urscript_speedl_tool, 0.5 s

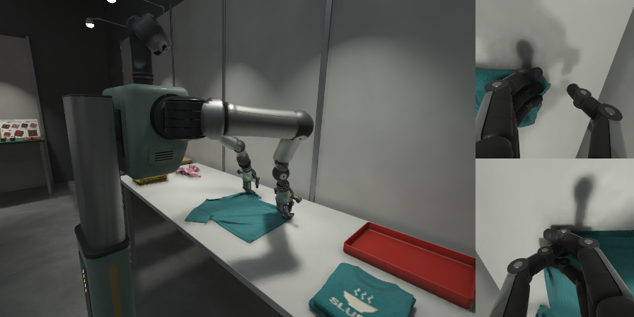R 256 504 1043, 25 94 23, -70 34 -63, 0, tips 0 2 141, 23 -6 142, 0 16 150, -23 -6 142. L 110 499 1367, 32 90 28, 68 -43 60, 36, tips 0 28 145, 23 -26 147, 0 -26 147, -23 -25 146. Base. Camera 533, 0 22 98, 100 -1 0

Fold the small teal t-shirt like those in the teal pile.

speedl(in_tool([0.000, 0.000, 0.000, 0.00, 0.00, 0.00]), a=5) # right
rq_move(255) # right
set_thumb([0.000, 0.000, 0.000]) # right
set_index([0.000, 0.000, 0.000]) # right
set_middle([0.000, 0.000, 0.000]) # right
set_ring([0.000, 0.000, 0.000]) # right
speedl(in_tool([-0.015, -0.002, -0.105, 0.17, 0.01, -0.01]), a=5) # left
rq_move(181) # left
set_thumb([0.000, 0.000, 0.000]) # left
set_index([0.000, 0.000, 0.000]) # left
set_middle([0.000, 0.000, 0.000]) # left
set_ring([0.000, 0.000, 0.000]) # left
set_base([0.000, 0.000, 0.000])
